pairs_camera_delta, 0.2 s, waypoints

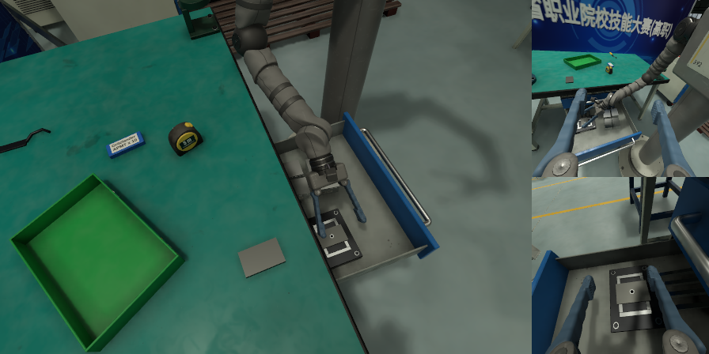R 204 128 769, 32 94 12, -94 33 -10, 101. L 440 -285 427, -92 12 37, 10 -86 51, 124. Camera 1351, -8 -51 -85

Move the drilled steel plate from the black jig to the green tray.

R: position x=-8 y=+22 z=+31 rotation rx=+1.8 ry=-0.5 rz=+1.3
